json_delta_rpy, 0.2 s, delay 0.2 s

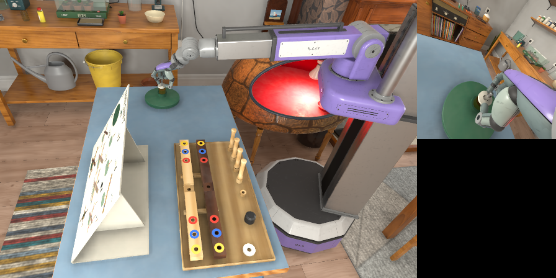R 827 181 70, 4 9 -100, 96 -28 2, 8, tips 17 27 105, 18 67 105, 7 32 73, -8 29 67, -17 31 59. Camera 427 1177 730, 13 -73 -67, -97 -24 8

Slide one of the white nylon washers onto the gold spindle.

{"arm": {"position": {"x": 0.2, "y": -0.9, "z": -4.3}, "grip": 0.00}}
